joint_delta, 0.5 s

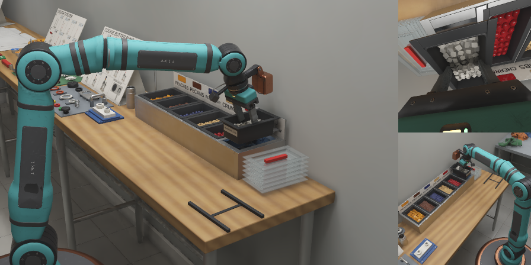R joints -38 3 93 7 65 -23, 596 457 162, 17 29 -94, -86 51 0, 63. Camera 1153 -1058 782, -40 83 -38, 90 43 -1

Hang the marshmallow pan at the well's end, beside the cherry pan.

R501506547509446490506
